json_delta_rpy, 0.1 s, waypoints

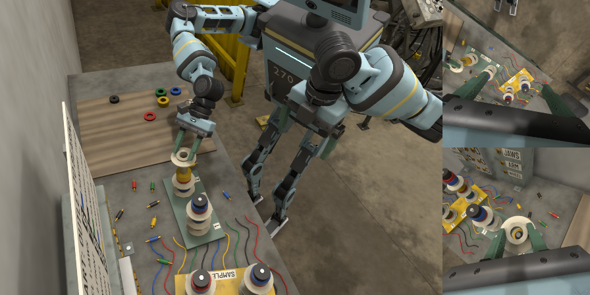R 612 -27 1024, 62 19 -76, 30 -96 0, 43. L 506 268 1259, 0 0 -100, 0 100 0, 110. Base. Camera 1015 463 1755, -51 -44 -74, -72 69 9

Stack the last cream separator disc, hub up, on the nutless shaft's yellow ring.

{"right": {"position": {"x": 0.0, "y": 0.0, "z": -20.0}, "grip": 0.30}, "left": {"position": {"x": -0.2, "y": 0.2, "z": -0.5}, "rotation": {"roll": 0.0, "pitch": 0.1, "yaw": 0.1}}, "base": {"forward": -0.1, "left": -0.4, "turn_left": 0.0}}
